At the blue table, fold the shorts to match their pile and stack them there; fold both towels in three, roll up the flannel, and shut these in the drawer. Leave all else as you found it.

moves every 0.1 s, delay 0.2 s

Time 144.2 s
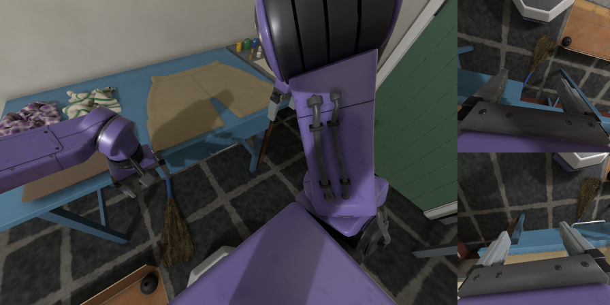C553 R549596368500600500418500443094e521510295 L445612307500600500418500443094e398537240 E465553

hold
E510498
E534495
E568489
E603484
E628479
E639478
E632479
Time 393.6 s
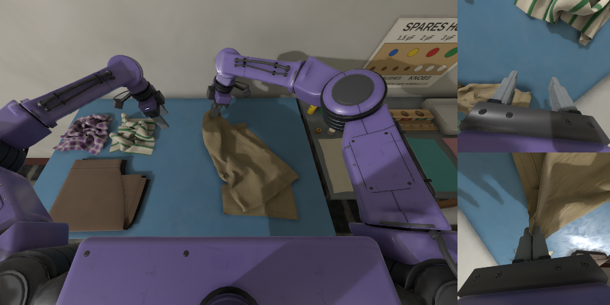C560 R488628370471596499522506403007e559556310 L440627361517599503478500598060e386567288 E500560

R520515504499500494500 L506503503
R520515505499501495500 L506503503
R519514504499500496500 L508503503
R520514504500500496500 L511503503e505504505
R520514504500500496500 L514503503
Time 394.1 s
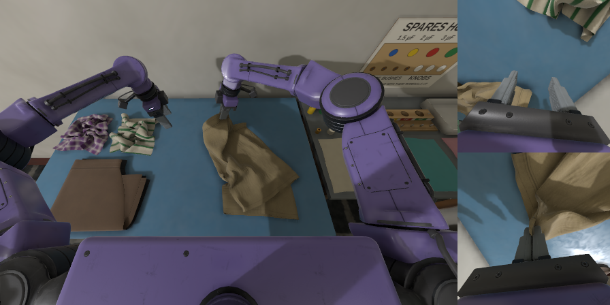C560 R497634372478598498522503402007e560557310 L443628363517599503478500598060e388567290 E500560

R520515504500500496500 L515503504
R519514504499500497500 L515503504
R519515504499500497500 L515504504
R519514504499500497500 L515504503
R519515504499500497500 L515504504
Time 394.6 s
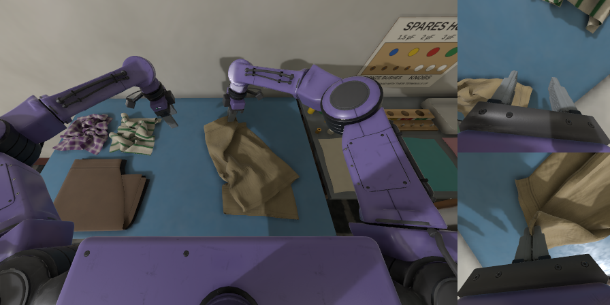C560 R505640373483599498522501403007e562560311 L448629364517599503478500598060e391567293 E500560

R520516504500500497500 L517504505
R521518505500500497500e507512501 L519506506
R522519506501500497500 L522507507e515505512
R520519506501500497500 L521507507
R514513504 L516505505
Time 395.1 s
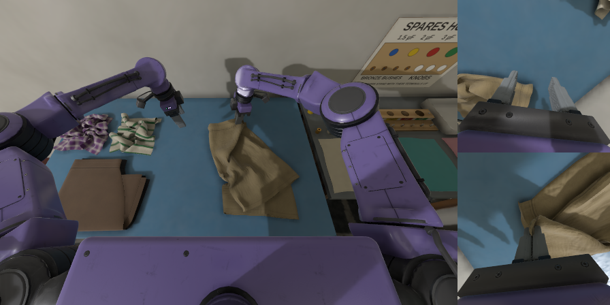C560 R513646375487599497522500402007e564563311 L455631366517599503478500598060e396568297 E500560

R507507502
hold
hold
hold
hold
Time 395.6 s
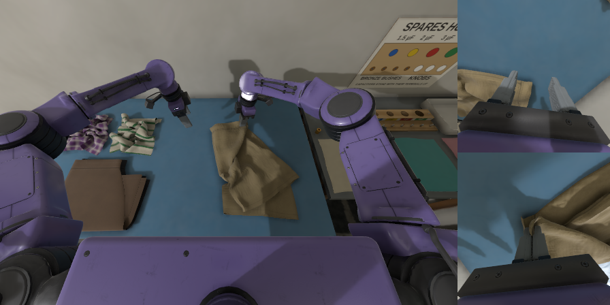C560 R518652377490599498522500402007e565567311 L460634368517599503478500598060e400570300 E500560

hold
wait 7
R500501500499501500500 L509506501499500500500
R500502501 L518513502497500501500
R500504501498501500500 L526519504496500501500
R501505502 L527520505496500502500
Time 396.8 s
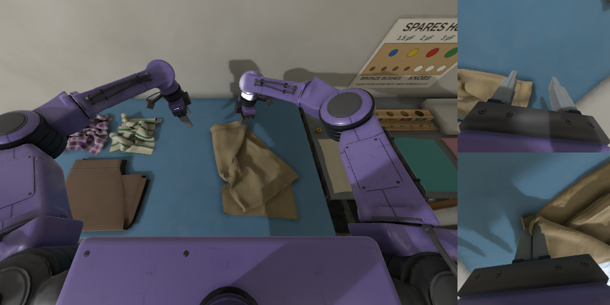C560 R518652377490599497522500402007e565567312 L462634368517599503478501598060e400570300 E500560

R502505501498501500500 L527520505497501501500
R501504501 L527519504497501501500e529512513
R500503501499501501500 L527520504496501501500e530514511
R500503501499501501509 L527519504496501501500
R500503501498501501500 L522517503
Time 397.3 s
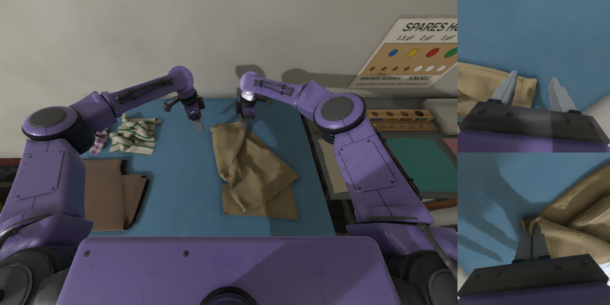C560 R518654377489599495520497402007e563570312 L473643370515599497479506598060e412573306 E500560

R501501501497500500516 L518513503499500501500
R500500501497500500500 L513510502
R499499500497500500515 L511509502
R499499501497500500500 L511509502499500500500
R499499501497500500516 L511510503
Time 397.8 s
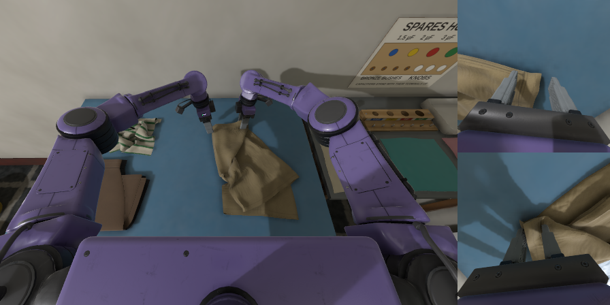C560 R518654378489599492520494402045e561572311 L481649371513599494480509597060e423577310 E500560

R500499501497500500500 L512510502
R500499501497500500500 L511509502499500501500
L508506501
hold
hold
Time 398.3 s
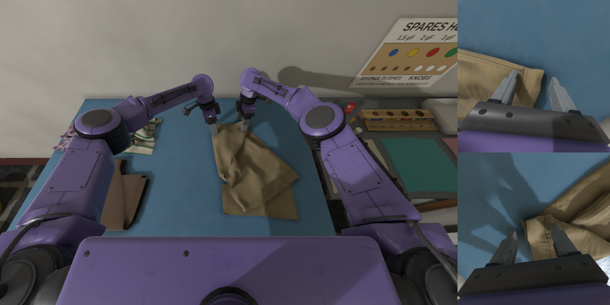C560 R518654378488599487520490403063e557576311 L486653372513599492480511597060e429579311 E500560

hold
R500505498 L500505500
R501509498 L500509499
R501510498 L500510499
hold
hold
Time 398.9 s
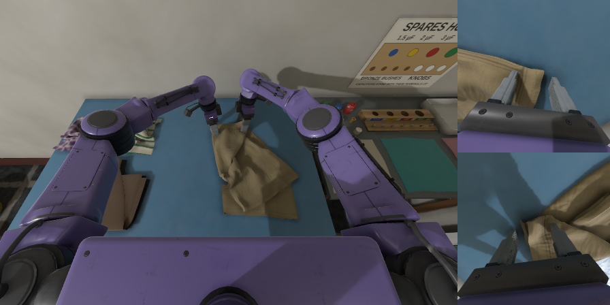C560 R518655378488598487520489403063e556577311 L487655372512599492479511597060e431580311 E500560

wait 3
R500501500 L500501500
R500502499 L500502500
R500503499 L500504500
R500503499 L501504500
R500503500 L501504499500500500503
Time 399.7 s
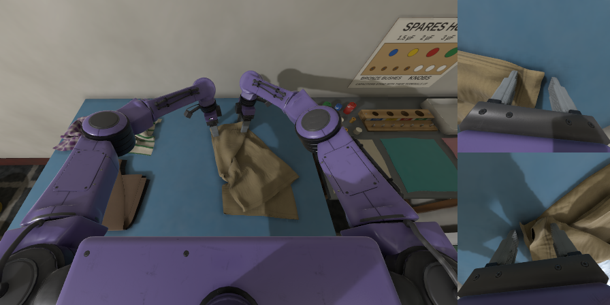C560 R518656378488598487520489403063e556578311 L487657372512599492480511597060e431581311 E500560

R500503500500500500492 L501504499500500500494
R500503499 L501504499
R500503498500500500492 L501503498499500500484
R501503497 L501503496
R501502497500500500490 L502503495499500499491
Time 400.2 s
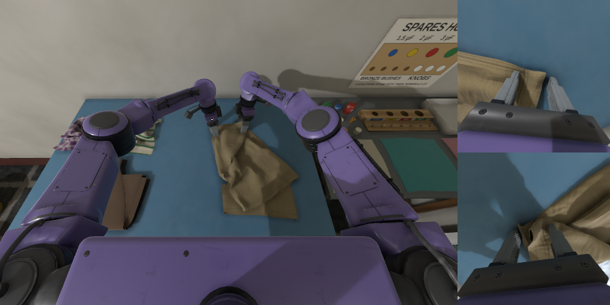C560 R518657377488598487520489403048e556578311 L487657372512599493479510597047e431581311 E500560

R501503496500500500490 L502503494
R501503496500500500490 L501502494499500499490
R501503496500500500490 L501503494499500500490
R502504496500500500492 L501502495499500500490
R502503496 L501503495500500500490
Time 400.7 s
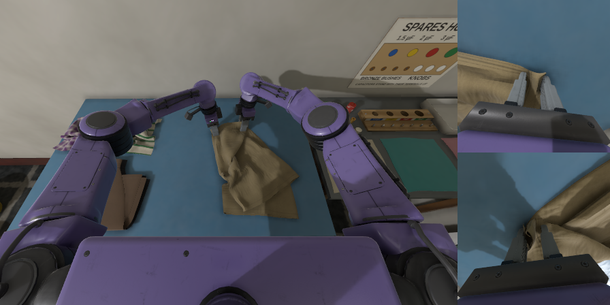C560 R518657376489598487520489403028e559576312 L487657370513599492479510597029e430581311 E500560

R502504496500500500490 L501503496500500500493
R501503495 L501503496
R501504495500500500493 L501503496499501501493
R502504495500500500493 L501503495
R502505495500500500495 L501503495
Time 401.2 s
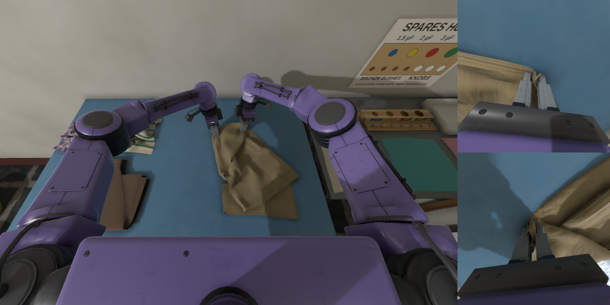C560 R519656374489599487520490402011e562573312 L488657368513599493479510597008e428580311 E500560

R502504495499500500495 L501503496500500500500
R502504495499500500495 L501503496
hold
hold
hold
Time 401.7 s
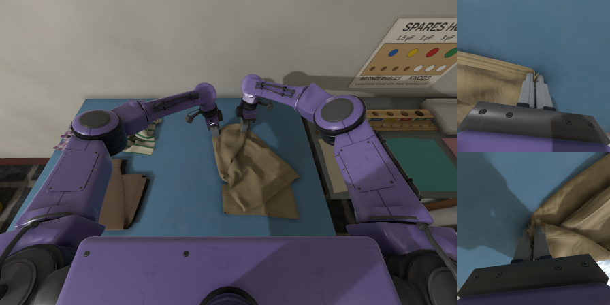C560 R519656373488599487519490402009e564571312 L488657366513599493480510597006e427580311 E500560

R501504499
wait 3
R502498497500501500500 L499496499500501501500
R503492495501502500500 L498490498501503501500
R503486493502503500500 L497484497502504501500
R503483493503503501500 L496480497503504501500
R502481493503503501500 L496479497503504501500
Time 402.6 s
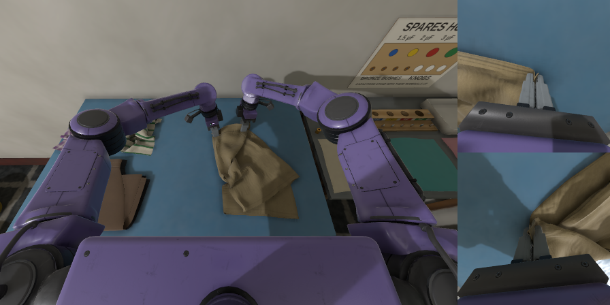C560 R519655371488599488519490402009e566569311 L488656366512599493481510598006e426579310 E500560

R502480493503504500500 L496478496502504501500
R502474488502504500500 L497473491502504501500e488486498
R502466482502504499500 L497466485501504501500
R503460477502503499500 L497459481502504501500
R502457475502503498500e519463485 L497457479502504501500
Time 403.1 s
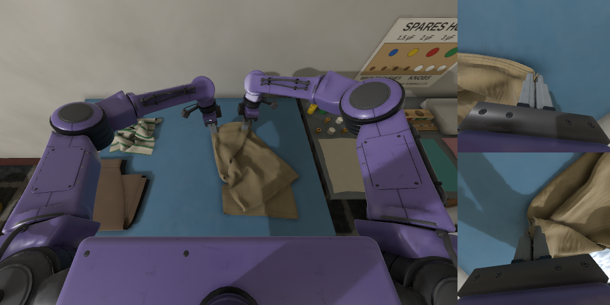C560 R520647368487599493514495401008e573559310 L487647364511599496487506599006e422573310 E500560

R503457475501504498500 L497456478502503501500
R502458475501504498500 L497457479501503501500
R502458475501504499500 L497456479501503501500e485477491
R502458475501503499500 L497457479501504501495
R502457475501504499500 L497456479501504501500
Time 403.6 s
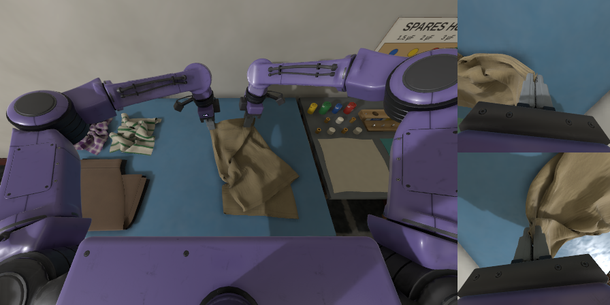C560 R520629358488599497508497400008e580543304 L486630356510599498492502600006e414562307 E500560

R503458474501503498500 L497457478501504501500
R503461472502503498500e513473476 L497460475501503501500e489478489
R503464468502502498500 L498464471502502501500e487480487
R503466466502502498500 L498466468502501501500e487481486
R503466465502501499500 L498466466503501501500e488480486
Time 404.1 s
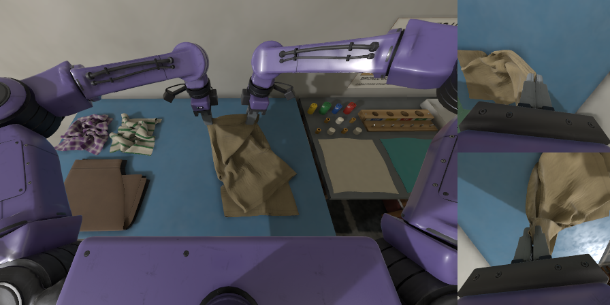C560 R520612347489599500504500400008e586530295 L485612346509600500497500600004e408553303 E500560

R503466465503501499500 L498466466503501501500
R503467465503501498500 L498467466503501501500
R503467465503502498500 L498467466502502501500
R503467465 L497467466502501501500
R502467464502501498500 L497467466502501501500e493482484
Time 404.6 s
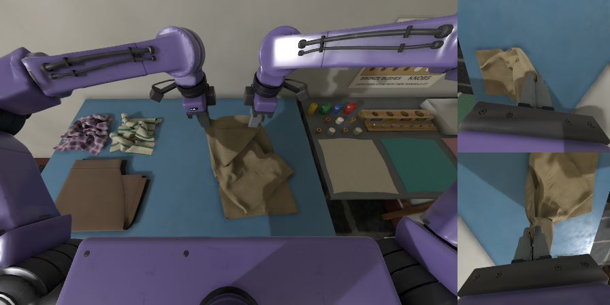C560 R521598333489599504502505400008e592520283 L485598332510599505499496600004e403545297 E500560

R503469466502501498500 L498469468503501502500
R503478476 L498478477
R503488488 L498488488
hold
hold
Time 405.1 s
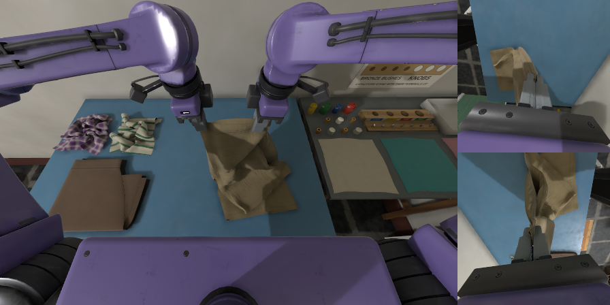C560 R521585318490599508500508400008e596513270 L485585319509599508500492600004e400537290 E500560

hold
hold
hold
hold
hold
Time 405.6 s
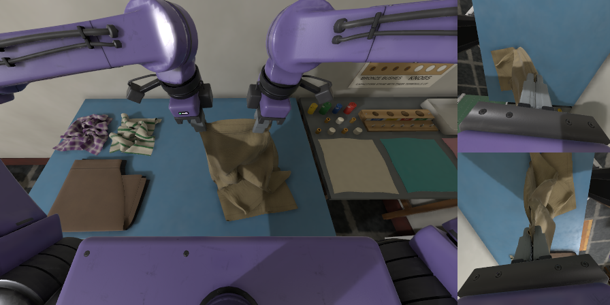C560 R521584317490599508500508400008e596513269 L485584318509599508501492600004e400537289 E500560

hold
hold
hold
hold
hold
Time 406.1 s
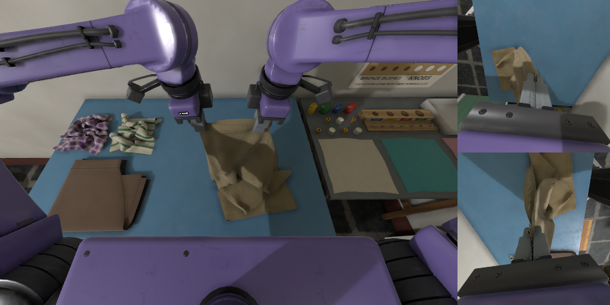C560 R521584317490599508500508400008e596513269 L485584318509599508501492600004e400537289 E500560

hold
hold
hold
hold
hold
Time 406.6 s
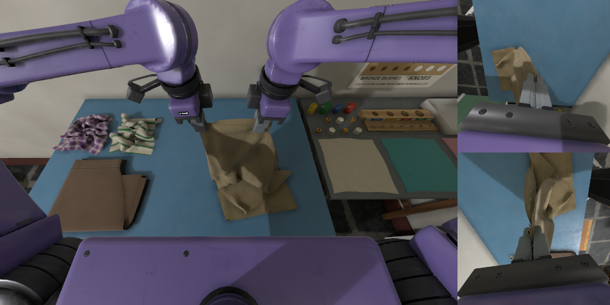C560 R521584317490599508500508400008e596513269 L485584318509599508501492600004e400537289 E500560

R502488500501500499500e501499497 L498488501501500501500
R501476501502500499500e503500496 L498476501502500501500
R500465501503500498500e504501497 L499465501503500501500
R500462501504501498500e504502500 L499463500503500501500
R500462501504501498500e503502501 L499463501503500501500
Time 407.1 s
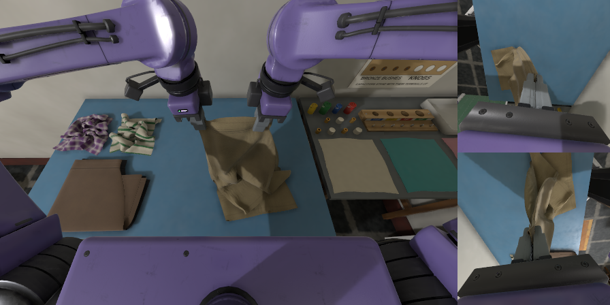C560 R521581317490599509500509400008e596513268 L485581318509599509501491600004e400535289 E500560

R499465502 L499466501503500501500
R499475502502500499500 L499476501
L500487500502500500500
L500495500
hold
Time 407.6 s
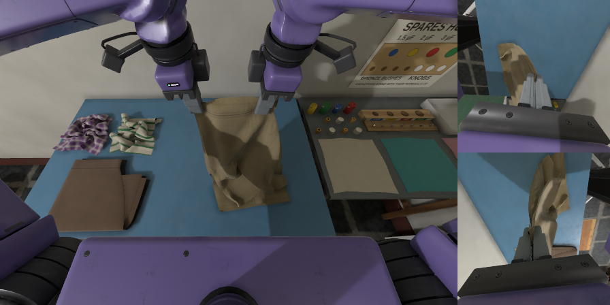C560 R520567318492599513499513401008e597513268 L485567318508599513501487599004e402529285 E500560

hold
hold
R501499500
B494500500
B483500500
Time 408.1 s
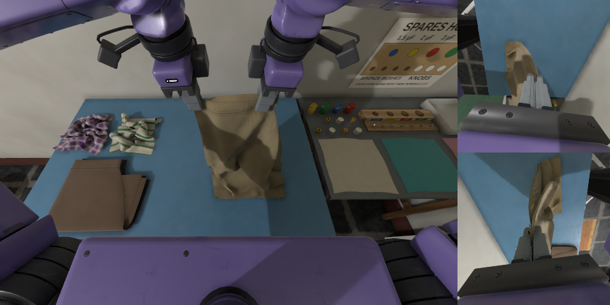C560 R520566318492599514500514401008e597513268 L485566319509599514501486599004e402528285 E500560

B470500500
B458500500
B447500500
B438500500
B433500500
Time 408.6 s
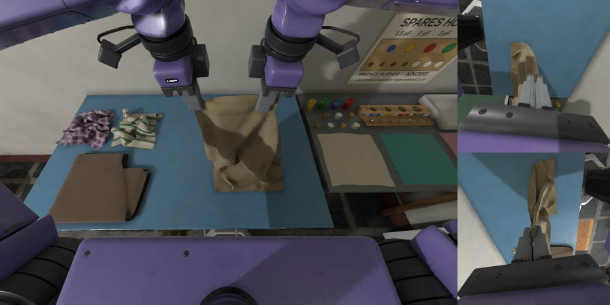C560 R520566318492599513500513401008e597513267 L485566318509599513501487599004e402528284 E500560

B430500500
B429500500
B430500500
B434500500
B440500500
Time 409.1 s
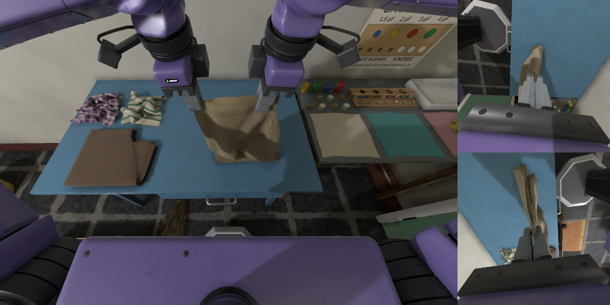C560 R520566318492599514500514401008e597513268 L485566319509599514501486599004e402528285 E500560

B449500500
B460500500
B472500500
B485500500
hold
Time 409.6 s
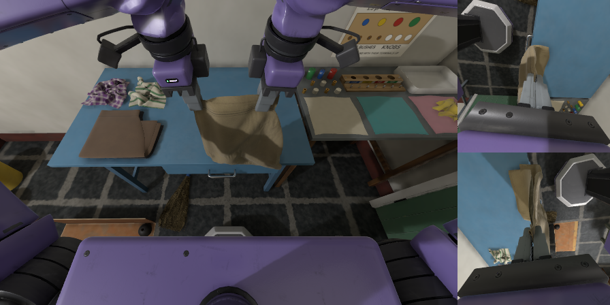C560 R520566318492599514500514401008e597513269 L485565319509599514501486599004e402529286 E500560

hold
hold
hold
hold
hold
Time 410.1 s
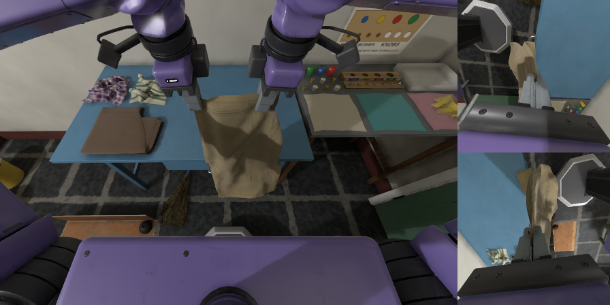C560 R520566318492599513500513401008e597513267 L485566318509599513501486599004e402528284 E500560

hold
hold
R500500501
hold
hold
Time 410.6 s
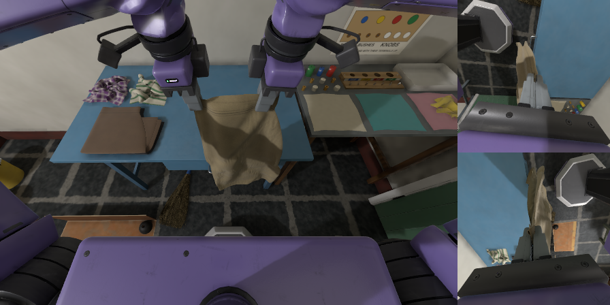C560 R520566318492599514500514401008e597513268 L485566319509599514501486599004e402528285 E500560

hold
L500500500
hold
hold
hold
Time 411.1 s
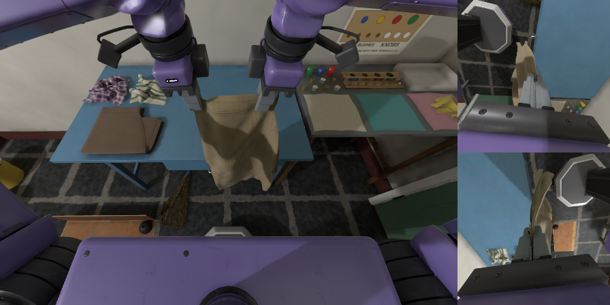C560 R520566318492599514500514401008e597513268 L485566319509599514501486599004e402528285 E500560

hold
hold
hold
hold
hold
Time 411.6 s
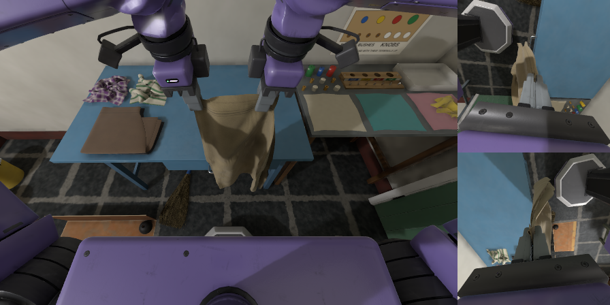C560 R520566318492599514500514401008e597513268 L485566319509599514501486599004e402529285 E500560

hold
hold
hold
hold
R500519498499500500500 L500519499499500500500
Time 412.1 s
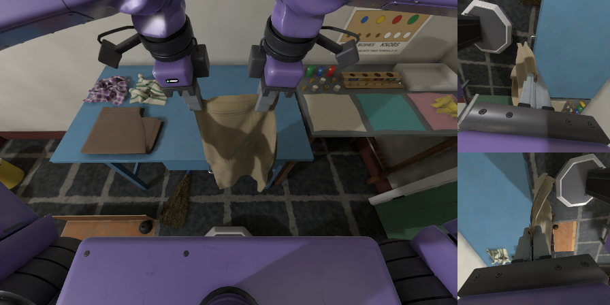C560 R520566318492599514500514401008e597513268 L485566319509599514501486599004e402529285 E500560

R500538497498500499500 L500538498498500500500
R500555497497500499500 L500555497497500500500e492523512
R500558498497500499500 L500559497497500500500e492525513
R500558498497500499500 L500559497497500500500e493527514
R500558496 L500558496e495526513
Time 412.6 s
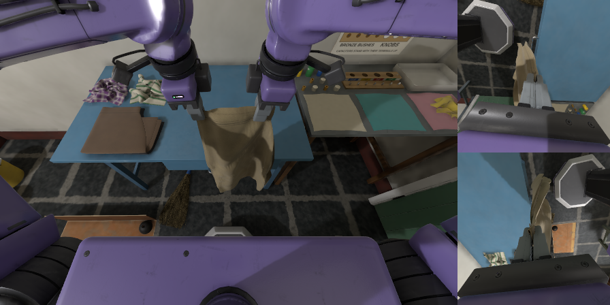C560 R520576318493599512500512401008e597514271 L485576318508599512500488599004e401532287 E500560

R501558496498500499500 L500557496498500500500e496526513
R501558496497501499500e495514523 L500558496497500500500e497527512
R500557497e492516525 L500558497497500499500e498527512
R500557498497500499500 L500559498497500499500e501529512
R500556500497500499500 L500556500497501500500e502528512
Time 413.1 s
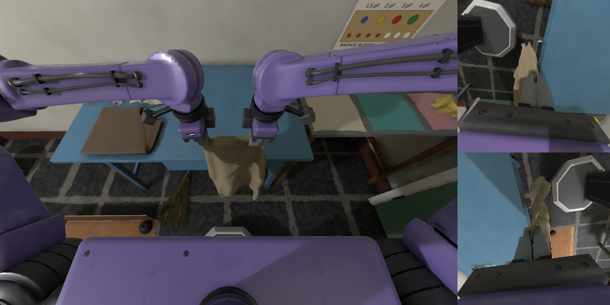C560 R520601317494600508500508400008e595519280 L485601317508599508500492600004e399544293 E500560

R501554502 L500554502497501500500e504529512
R501553505497500499500 L500553505497500500500e504528511
R501553506 L500553506e505529510
R500553507497500499500 L500553506498500500500e505529509
R500551508497500499500 L499551507498500500500
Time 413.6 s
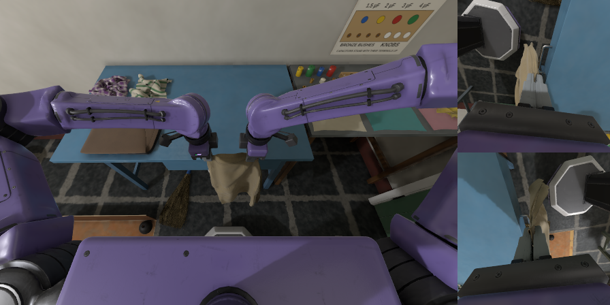C560 R520625317496600503499503400008e590527291 L485625317508600503501497600004e400556298 E500560

R500539513497500500500 L499540514497500500500
R501527520496500500500 L499527521496500500500
R501517526496501500500 L500517527495500500500
R501514528495501500500 L500514528495500500500
R500513528495500500500 L500514528495500500500e511514507
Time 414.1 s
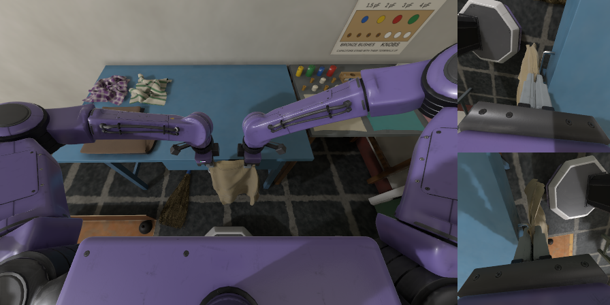C560 R520645321496600498500498400008e585538300 L485645322508600498501502600004e403566302 E500560

R500513529496500500500 L500513528496500500500
R500509530497500500500 L500509530
R501505532 L500504532
R501501534 L500501534
R500499534e494515506 L500500534
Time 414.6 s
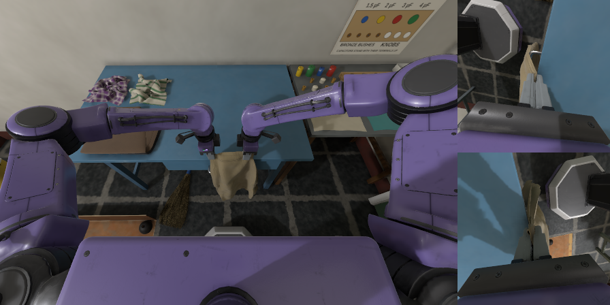C560 R520650332496600492499492400008e582547305 L485650332508599492501508600004e408571305 E500560

R500499535 L499500535500500500500e515506506
R500500535 L499500535e514508505
R501501536 L499500535
R500501536501500501500 L500501535
R500500535 L500500535
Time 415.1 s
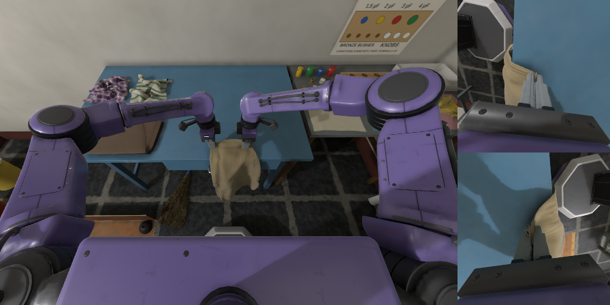C560 R520652348496599490499490400008e579554308 L485652349508599491501509600004e414574308 E500560

R501500535 L500500534
R500500535 L499500535
R500500536 L499500535
R500500536 L499501535e529511504
R500501533 L500501533
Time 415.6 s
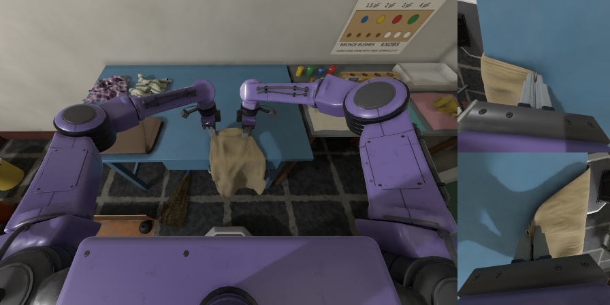C560 R520651363495599490499490400008e573561310 L486651363508599491501509600004e424575310 E500560

R501500524 L500501523
hold
hold
hold
L499499500
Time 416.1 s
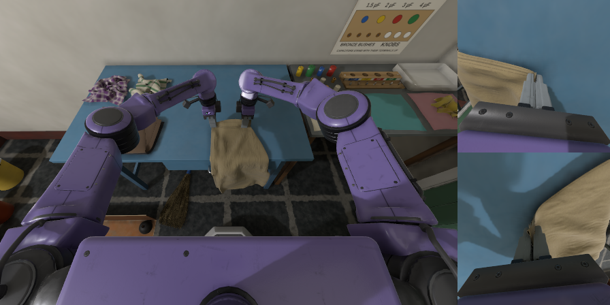C560 R520651374495599491499491400008e564568311 L486651375508599491501509600004e435579311 E500560

hold
hold
hold
hold
hold
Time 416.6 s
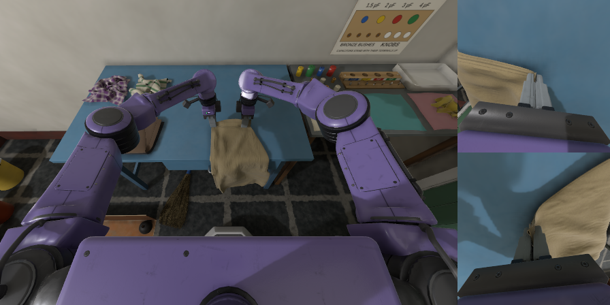C560 R520651375495599491499491400008e564568311 L486651375509599491501509600004e435579312 E500560

hold
hold
hold
hold
hold
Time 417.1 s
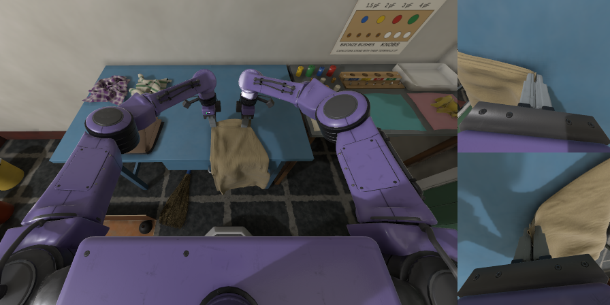C560 R520651375495599491499491400008e564568312 L486651375508599491501509600004e435579312 E500560

hold
hold
hold
hold
hold
